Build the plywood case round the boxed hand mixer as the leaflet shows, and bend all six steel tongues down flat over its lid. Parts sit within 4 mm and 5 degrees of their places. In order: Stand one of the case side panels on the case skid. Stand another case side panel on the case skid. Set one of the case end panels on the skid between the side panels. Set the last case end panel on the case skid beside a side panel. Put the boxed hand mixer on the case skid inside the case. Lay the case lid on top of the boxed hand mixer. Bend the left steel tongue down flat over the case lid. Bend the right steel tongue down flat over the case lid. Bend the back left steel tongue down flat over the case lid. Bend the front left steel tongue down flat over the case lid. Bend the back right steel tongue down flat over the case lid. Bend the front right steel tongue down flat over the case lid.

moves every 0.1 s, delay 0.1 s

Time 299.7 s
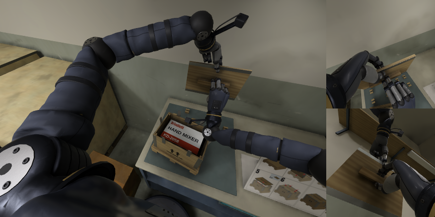C548 R560586366523500597499400500019t515530624i524564626m507564625r490540563l479539557e602574271 L560568370540591485464500407005t515462623i523442624m506442624r489457556l478458551e453542345

Rr500500497
Rl500500498
Rr500500497l500500498
hold
Rr500501497l500501498
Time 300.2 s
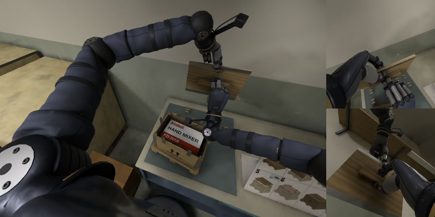C548 R560586366523500597499400501019t515529624i524563626m506564625r490540559l479540554e602574271 L560568370540591485464500407005t515462623i523442624m506442624r489457556l478458551e453542345

Lt502492498i500504499m500504499
Lt501497499i500501499m500501499
Rr499501499l500501499 Lt500501500i500499500m500499500
Lt500502500i500498500m500498500
Lt500503500i500497500m500497500
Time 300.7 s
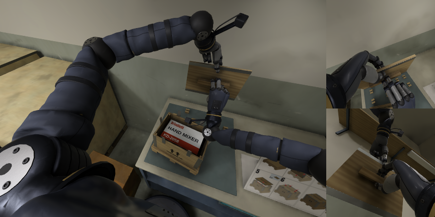C548 R560586366523500597499400501019t515529624i524563626m506563625r490541557l478541552e602574271 L560568370540591485464500407008t515464624i523441625m506440624r489457556l478458551e453542345

Rr500501499l500501499 Lt500504500i500496500m500496500
Lt500507500i500494500m500495500r500502504l501502502
Li500496501m500496501r500501504l500501502
Lt500505501r500502507l501502505
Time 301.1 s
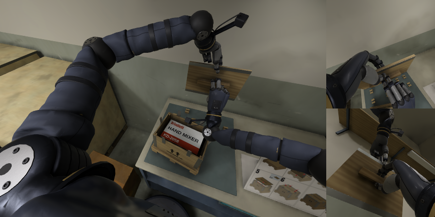C548 R560586366523501597499400501019t515529624i524563626m506563625r490542556l478542551e602574271 L560568370540591485464500407020t515470624i523435625m506435624r490459559l478460553e453542345

Ll500500504
Lm500499500r500500504l500501502
Li500499500r500500502l500500502
Lr500500502
Ll501500502
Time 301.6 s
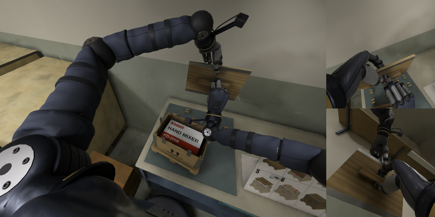C548 R560586366523500597499400501019t515529624i524563626m506563625r490542556l478542551e602574271 L560568370540591485464500407024t515473625i523434625m506434625r490460565l478460558e453542345

Lr500500502
Ll501500501
Rt501517495m500494498r500501500 L500497499l500500501
L500492499i500501500
Ri498492497 L500484499
Rt501516495 L498477499500501500500t500496500i500504500m500504500
